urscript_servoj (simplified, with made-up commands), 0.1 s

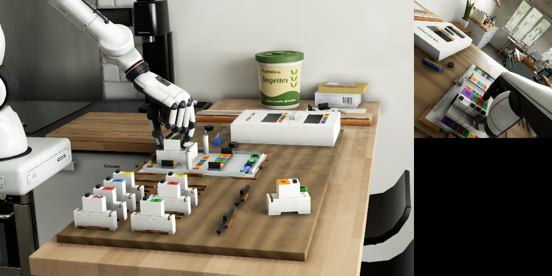R joints -13 -5 139 -39 15 44, 514 101 82, -2 2 -100, 100 -2 -2, 23, tips 20 36 177, 22 96 177, 10 64 89, -14 61 80, -31 59 72. Torso joints 581. Base. Camera 1032 -1577 544, -24 94 -25, 97 24 -4
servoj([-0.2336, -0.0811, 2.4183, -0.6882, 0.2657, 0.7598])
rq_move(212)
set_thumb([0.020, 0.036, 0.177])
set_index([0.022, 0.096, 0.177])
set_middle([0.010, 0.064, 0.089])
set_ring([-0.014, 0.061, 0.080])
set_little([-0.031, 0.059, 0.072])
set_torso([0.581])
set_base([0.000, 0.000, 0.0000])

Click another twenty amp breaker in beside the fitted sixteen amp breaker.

servoj([-0.2331, -0.0902, 2.4183, -0.6650, 0.2742, 0.7290])
rq_move(241)
set_thumb([0.023, 0.060, 0.171])
set_index([0.024, 0.073, 0.172])
set_ring([-0.015, 0.060, 0.080])
set_little([-0.030, 0.059, 0.073])
set_torso([0.582])
set_base([0.000, 0.000, -0.0006])
